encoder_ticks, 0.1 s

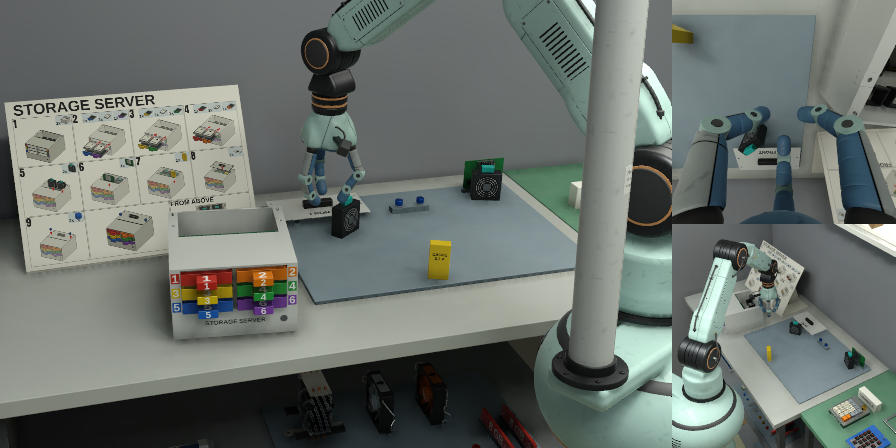R joints -10 34 91 0 50 -25, 537 101 144, 0 1 -100, 82 58 1, 37, tips 0 -27 147, 23 13 147, -23 13 147. Torso joints 317. Base. Camera -543 1053 763, 67 -61 -43, -66 -75 2
1930,2436,3082,2046,2622,1764,37,0,-27,147,23,13,147,-23,13,147,317,0,0,2048

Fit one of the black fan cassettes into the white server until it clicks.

1987,2480,3033,2046,2628,1814,37,0,-27,147,23,13,147,-23,13,147,317,0,0,2048
